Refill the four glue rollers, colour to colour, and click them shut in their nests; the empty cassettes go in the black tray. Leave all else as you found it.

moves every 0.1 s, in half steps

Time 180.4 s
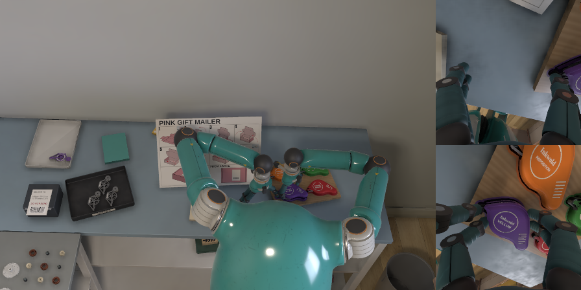C553 R587907502507600505563492577065t500459645i512539646m488543646e656844486 L556910490503600495595498532126t500581643i512426647m488426647e484846516

hold
Lt500457509
R501492503t500522496i500482498m500483499 L483536494t500484506i500508500m500508500
R501482503t500519497i500484498m500486499 L483534494t500492504i500512500m500512500
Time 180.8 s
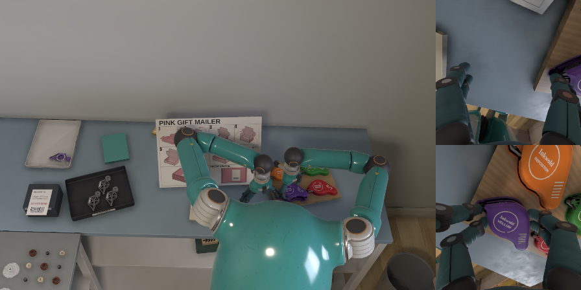C553 R587906502507600505563492577065t500459645i512539646m488543646e656844486 L556910490503600495595499532126t500581643i512428647m488428647e484845516

R507470504t500517497i500486498m500487499 L487524495t500493503i500511499m500511499
R520460505t500515498i500487498m500488499 L500510500t500491504i500510499m500510499
R548464511497500501500t500514498m500489499 L511492505i500511500m500511500
R581482516496502503500t500513499i500488499 L515476505t500490505i500512500m500512500
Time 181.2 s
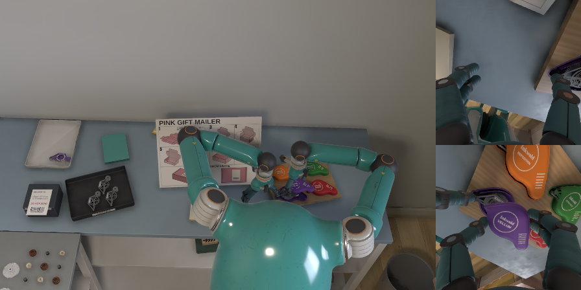C553 R595898504507600504564493577066t500459645i512539646m488544646e661839484 L556908490496600491594507532118t500580643i512445647m488445647e487845517

R602492520497502505500i500489499m500490500 L512470504i500512500m500512500
R615496520497500505500t500512499m500491500 L506472501i500512497m500512497
R613496521i500490499 L503478499497502505500i500512491m500512491
R603498518498500504500e561482437 L502478501498504504500i500513486m500513486
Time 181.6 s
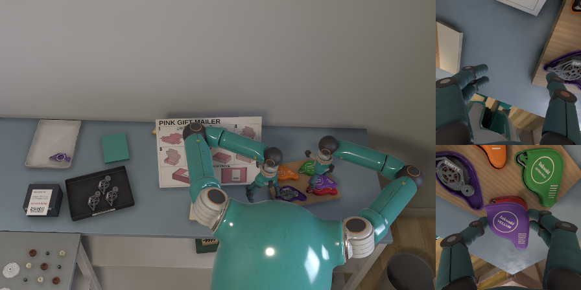C553 R619897509504600503564496577066t500458645i512539646m488544647e679837470 L558902491491599489594512531097t500576645i512461641m488461641e492841518

R580498515 L507484504500514500500t500496501i500504497m500504497
R555500512 L515494505503526499500t500491502i500500503m500500503
R529504505 L521504508503540499500t500492500i500504495m500503495
R511500501500500500500 L529504513502556496500t500487499i500504493m500503493
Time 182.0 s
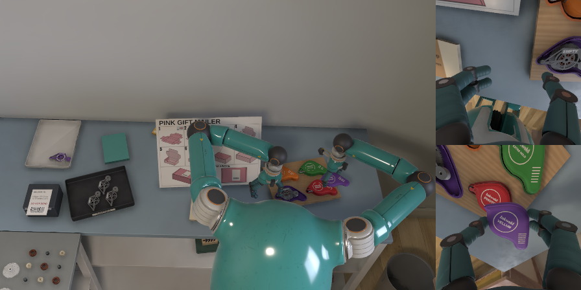C553 R629896511502600502564497577066t500458645i512539646m488544647e686835462 L562901492490599493599511508083t500567647i512467636m488467636e496840519

L535506511502566496500t500482498
L538506513503570495500t500481499i500501496m500501496
L538506513501572494500t500482495i500501498m500502498
L538506514501572494500t500486492
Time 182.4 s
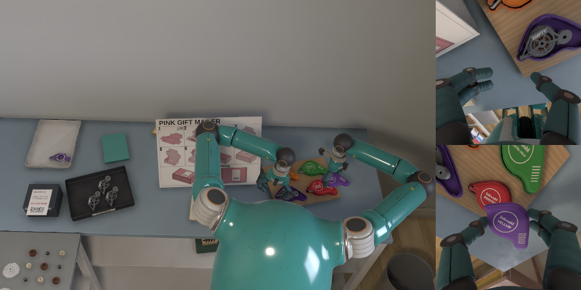C553 R629896510502600502564497577066t500458645i512539646m488544647e686834462 L570902495492600499590507456058t500544643i512469631m488469631e504840520

L539506515499572493500t500492493e526494502
L539504515499574493500t500495493
L538504514498574495500t500495492
L538504514498572495500t500495492
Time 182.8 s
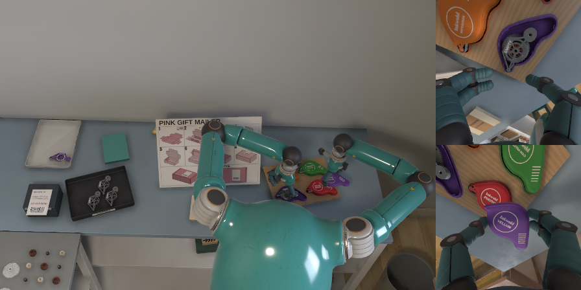C553 R629896510502600502564497577066t500458645i512539646m488544647e686835462 L579902499497600502553503415049t500535633i512469631m488469631e509839520

L534506513498564495500t500496496
L529504510497554496500t500498501i500502499m500502499
L521504508496540498500t500500501i500501500m500500499
L513502505498526499500m500501500
